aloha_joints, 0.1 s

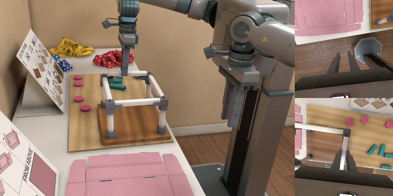R joints 102 22 -97 110 -84 84 -92, 537 -32 184, 6 0 -100, -1 -100 0, 19. L joints 85 95 -66 141 105 -102 47, 313 449 221, 0 0 -100, -2 -100 0, 31. Torso joints 694. Base. Camera 714 1100 640, -21 -87 -45, -97 22 4
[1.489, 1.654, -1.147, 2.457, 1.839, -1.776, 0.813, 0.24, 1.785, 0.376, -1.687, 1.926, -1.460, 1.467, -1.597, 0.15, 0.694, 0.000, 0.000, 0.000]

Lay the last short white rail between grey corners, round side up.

[1.489, 1.654, -1.147, 2.457, 1.839, -1.776, 0.813, 0.24, 1.768, 0.375, -1.686, 1.899, -1.439, 1.469, -1.625, 0.00, 0.694, 0.000, 0.000, 0.000]
